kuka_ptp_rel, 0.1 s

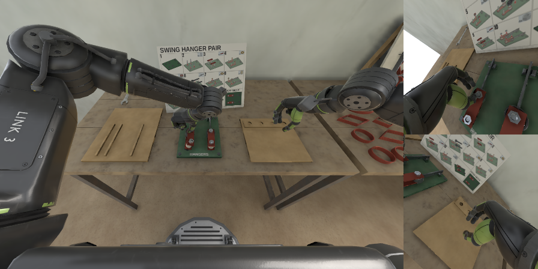R joints 121 77 -113 124 79 -62 36, 435 -288 119, -1 -1 -100, 97 25 -1, 24, tips 15 27 124, 24 66 125, 6 66 125, -10 40 66, -21 39 59. L joints 111 7 -116 99 82 -95 140, 474 59 54, 2 4 -100, -60 -80 -5, 17, tips 14 -34 123, 24 -66 126, 7 -66 125, -10 -40 66, -21 -39 60. Torso joints 330. Base. Head 0 50. Camera 98 -2 464, 64 0 -77, 0 -100 0

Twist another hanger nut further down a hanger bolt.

R: GRIP(24.2)
L: GRIP(25.6)
L: SET_thumb({thumb_x -0.5, thumb_y 0.9, thumb_z -0.1})
